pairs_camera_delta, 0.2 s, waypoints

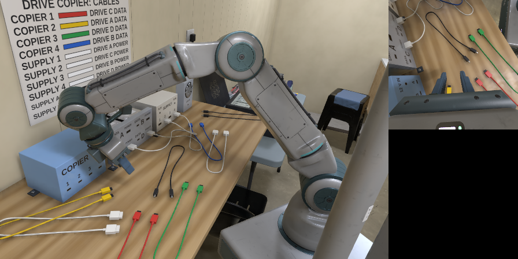R -186 96 747, 27 64 72, 71 37 -60, 33. Base. Camera 548, 6 -88 -47

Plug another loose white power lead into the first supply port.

position x=-9 y=+17 z=-30 rotation rx=-0.5 ry=+7.9 rz=+4.2 | base forward=+0 left=+0 turn_left=+0.0
